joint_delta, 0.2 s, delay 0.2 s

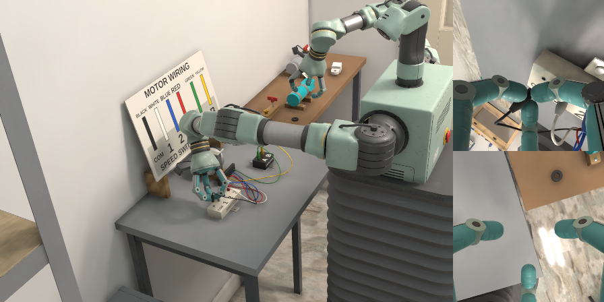R joints 117 64 -112 125 -128 96 -12, 464 -338 190, 33 -10 -94, -70 -69 -17, 60, tips 0 -37 139, 33 19 140, -33 19 139. L joints 93 7 -127 51 -111 126 -50, 528 206 56, -45 41 -80, 58 -54 -61, 7, tips 0 12 133, 11 -4 132, -11 -5 132. Torso joints 383. Base. Camera -302 1339 1076, 48 -71 -52, -86 -51 -9

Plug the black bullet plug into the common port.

R500500500499500500500499t500500500i500500500m500500500 L489494499485499493499493t500499499i496502497m505502497 B500500500
